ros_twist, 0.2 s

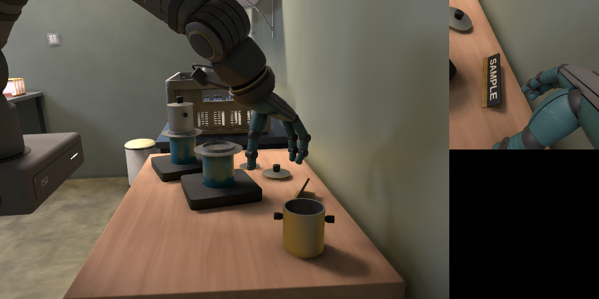R 569 -137 116, -4 0 -100, 91 41 -4, 70, tips 13 -2 105, 18 81 105, 3 81 105. Base. Camera 457 -654 282, 7 96 -27, 100 -8 -3

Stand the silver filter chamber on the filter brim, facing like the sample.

twist: {linear: {x: 0.066, y: -0.154, z: -0.049}, angular: {x: -0.01, y: -0.09, z: 0.35}}
gripper: {position: 0.071}
thumb: {thumb_x: 0.000, thumb_y: 0.000, thumb_z: 0.000}
index: {index_x: 0.000, index_y: 0.000, index_z: 0.000}
middle: {middle_x: 0.000, middle_y: 0.000, middle_z: 0.000}
cmd_vel: {linear: {x: 0.000, y: 0.000}, angular: {z: 0.00}}
